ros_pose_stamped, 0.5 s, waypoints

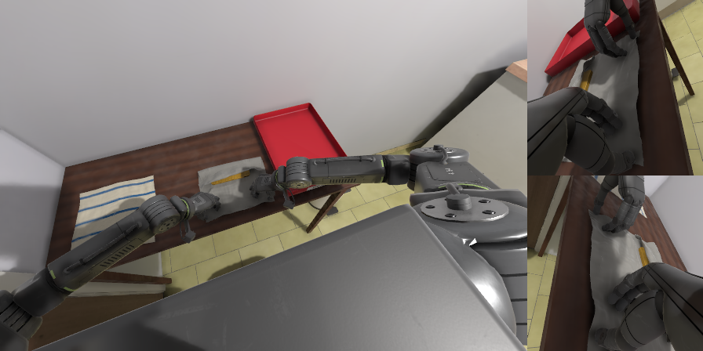R 374 -116 12, 0 -1 -100, 56 83 -1, 31, tips 12 17 105, 17 60 105, 3 60 105, -10 60 102, -23 63 92. L 379 65 12, 0 1 -100, -50 87 1, 29, tips 13 -19 104, 18 -60 105, 3 -61 105, -10 -60 102, -23 -62 92. Base. Camera 114 -23 631, 47 -17 -86, -34 -94 0
right_pose: {position: {x: 0.3739, y: -0.1161, z: 0.0124}, orientation: {x: -0.292, y: -0.956, z: 0.003, w: 0.001}}
right_gripper: {position: 0.0306}
right_thumb: {thumb_x: 0.0121, thumb_y: 0.0170, thumb_z: 0.1046}
right_index: {index_x: 0.0174, index_y: 0.0604, index_z: 0.1050}
right_middle: {middle_x: 0.0032, middle_y: 0.0599, middle_z: 0.1050}
right_ring: {ring_x: -0.0102, ring_y: 0.0598, ring_z: 0.1021}
right_little: {little_x: -0.0228, little_y: 0.0625, little_z: 0.0920}
left_pose: {position: {x: 0.3788, y: 0.0654, z: 0.0122}, orientation: {x: -0.260, y: 0.966, z: 0.004, w: 0.000}}
left_gripper: {position: 0.0292}
left_thumb: {thumb_x: 0.0125, thumb_y: -0.0187, thumb_z: 0.1041}
left_index: {index_x: 0.0175, index_y: -0.0603, index_z: 0.1049}
left_middle: {middle_x: 0.0034, middle_y: -0.0608, middle_z: 0.1048}
left_ring: {ring_x: -0.0102, ring_y: -0.0603, ring_z: 0.1019}
left_little: {little_x: -0.0234, little_y: -0.0619, little_z: 0.0919}
base: {forward: 0.0000, left: 0.0000, turn_left: 0.000}

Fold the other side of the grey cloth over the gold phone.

right_pose: {position: {x: 0.3796, y: -0.1094, z: 0.0095}, orientation: {x: -0.293, y: -0.956, z: 0.004, w: 0.002}}
right_gripper: {position: 0.0151}
right_thumb: {thumb_x: 0.0129, thumb_y: 0.0248, thumb_z: 0.1038}
right_index: {index_x: 0.0174, index_y: 0.0526, index_z: 0.1050}
right_middle: {middle_x: 0.0032, middle_y: 0.0509, middle_z: 0.1050}
right_ring: {ring_x: -0.0102, ring_y: 0.0504, ring_z: 0.1021}
right_little: {little_x: -0.0229, little_y: 0.0539, little_z: 0.0920}
left_pose: {position: {x: 0.3830, y: 0.0585, z: 0.0097}, orientation: {x: -0.260, y: 0.965, z: 0.006, w: -0.001}}
left_gripper: {position: 0.0165}
left_thumb: {thumb_x: 0.0122, thumb_y: -0.0247, thumb_z: 0.1046}
left_index: {index_x: 0.0175, index_y: -0.0529, index_z: 0.1054}
left_middle: {middle_x: 0.0034, middle_y: -0.0531, middle_z: 0.1053}
left_ring: {ring_x: -0.0102, ring_y: -0.0527, ring_z: 0.1019}
left_little: {little_x: -0.0235, little_y: -0.0519, little_z: 0.0919}
base: {forward: 0.0000, left: 0.0001, turn_left: 0.000}
